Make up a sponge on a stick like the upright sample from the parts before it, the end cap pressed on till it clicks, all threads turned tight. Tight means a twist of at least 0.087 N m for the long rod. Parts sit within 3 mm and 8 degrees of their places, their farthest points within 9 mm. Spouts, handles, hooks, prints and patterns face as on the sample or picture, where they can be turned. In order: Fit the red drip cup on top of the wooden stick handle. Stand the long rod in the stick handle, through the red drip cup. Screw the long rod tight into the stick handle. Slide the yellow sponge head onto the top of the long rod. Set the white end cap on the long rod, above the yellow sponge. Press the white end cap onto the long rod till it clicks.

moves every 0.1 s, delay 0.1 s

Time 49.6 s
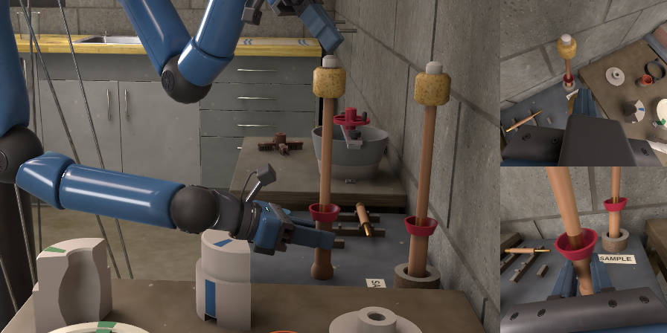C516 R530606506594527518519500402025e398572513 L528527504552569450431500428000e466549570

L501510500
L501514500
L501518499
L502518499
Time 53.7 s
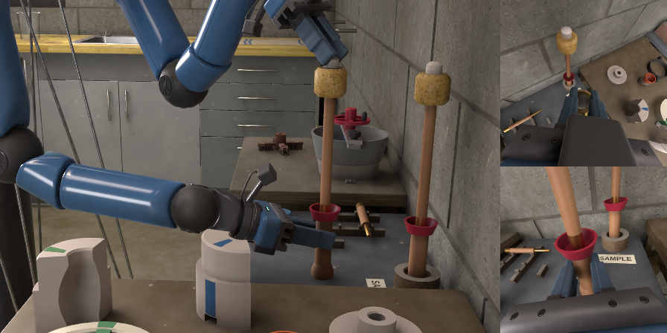C516 R530606506594528518519500402025e398572514 L529531504552569450431500428021e464552573

hold
hold
hold
hold
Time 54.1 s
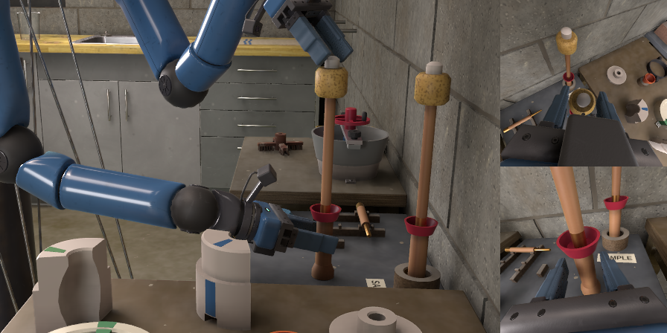C516 R530606507594528518519500402053e398572514 L529531504552569450431500428047e464552573

R499499499 L499500501
R496498499 L497497503
R490497498 L493492507
R481494497 L488484511
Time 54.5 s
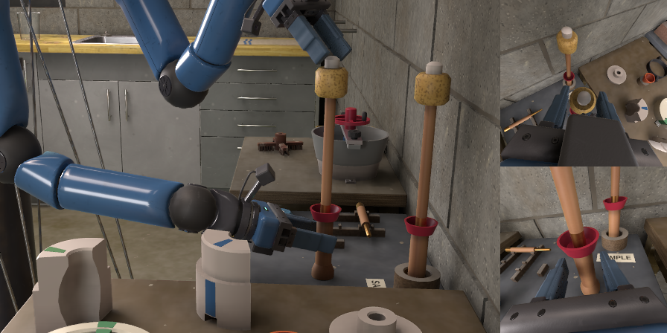C516 R528606506594528518519500402053e397572514 L528530505552569450431500428047e464552573

R473492495 L484479514
R471491494 L486482513
R472491495 L491488509
R479493496 L496494504
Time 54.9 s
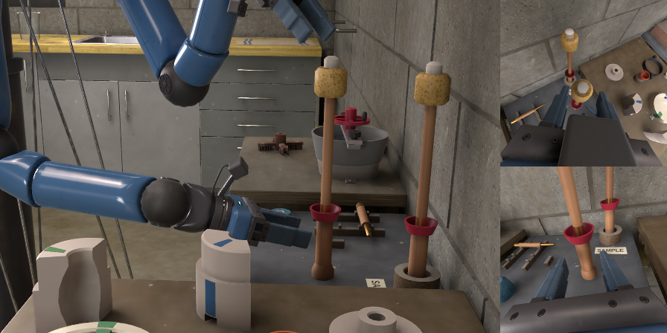C516 R515602504594528518519500402053e385573517 L522522511552569450431500428047e465551571

R488496498
R495499499
R499500500
hold
